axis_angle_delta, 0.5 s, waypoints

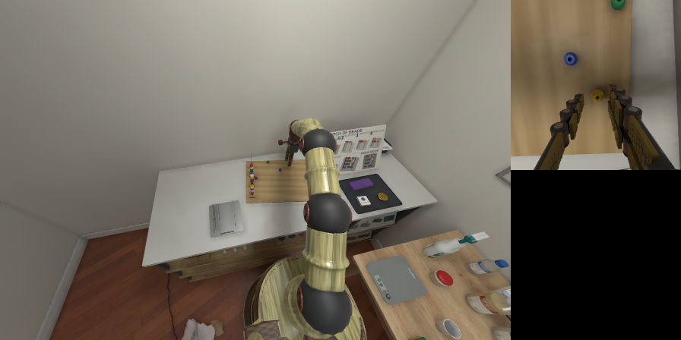R 778 -201 885, 0 1 -100, 99 -16 0, 36. Base. Head -11 51. Camera 57 173 1746, 62 -12 -78, -19 -98 0

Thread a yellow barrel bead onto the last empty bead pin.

position: 0.2 -0.7 -0.5; rotation: -0.73 -0.68 0.05 0.7
base: 0.1 0.0 0.0
